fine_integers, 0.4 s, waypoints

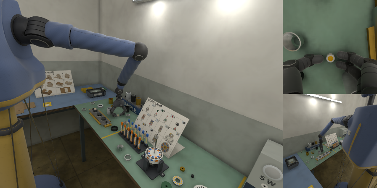R 418 -672 5, 0 -1 -100, -27 96 -1, 34, tips 0 -29 158, 15 28 160, -15 28 160. Base. Camera -833 -720 730, 93 -12 -36, -9 -99 10
41755,-67226,479,4327,-31102,98,3412,0,-2906,15846,1517,2754,16008,-1517,2758,16043,0,0,0

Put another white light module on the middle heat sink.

41694,-67256,258,4332,-31111,110,3148,0,-2615,15848,1517,2510,16003,-1517,2506,16023,-22,7,5
